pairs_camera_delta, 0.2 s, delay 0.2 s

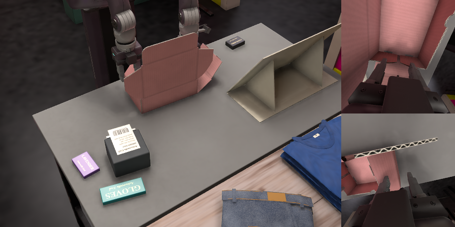R -148 -140 1406, 1 71 71, -88 34 -32, 50. L 68 -185 1519, 2 71 71, -47 -62 63, 62. Base. Camera 1029, -1 -71 -71

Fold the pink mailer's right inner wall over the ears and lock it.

R: position x=+20 y=+21 z=+35 rotation rx=+0.1 ry=+0.0 rz=+0.0 grip=+6 | L: position x=+0 y=+4 z=+6 rotation rx=+0.3 ry=-0.1 rz=+0.2 grip=+1 | base forward=+0 left=+0 turn_left=+0.0
